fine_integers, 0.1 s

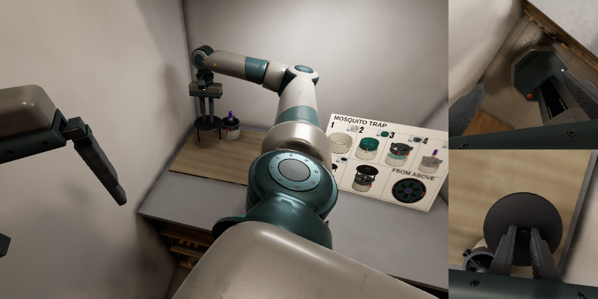R 457 -655 190, 0 1 -100, 97 24 0, 23. L 338 -83 391, 0 0 -100, -55 -84 0, 128. Base. Head -64 42. Camera 91 -78 619, 33 -67 -67, -90 -44 0
45657,-65489,19026,-19297,-24736,-68,2276,33828,-8257,39089,30106,-8941,-47,12800,0,0,0,-11145,7328

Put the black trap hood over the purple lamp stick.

44482,-69793,24174,-20893,-23443,108,1287,33851,-8293,39087,30110,-8941,-44,12800,3,3,5,-11144,7328
